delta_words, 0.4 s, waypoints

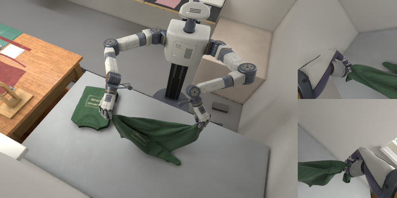R -188 959 490, -7 93 -36, -19 -36 -91, 1, tips 14 36 125, 21 52 126, 3 53 126, -13 48 122, -27 49 109. L 339 1000 463, 10 97 -20, -52 23 82, 0, tips 16 -37 125, 21 -51 126, 9 -51 126, -13 -47 122, -28 -49 109. Base. Camera 1299, 3 84 54, 100 -4 0

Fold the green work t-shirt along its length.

R right 4 up 33 away 1 tipaway 1 cw 1 close 1t507543476i497475487m502486493r500499500l500500500 L right 7 up 53 near 46 tipnear 2 cw 6 tipright 2t505457475i497526487m496513493r500500500l500500500 B500500500
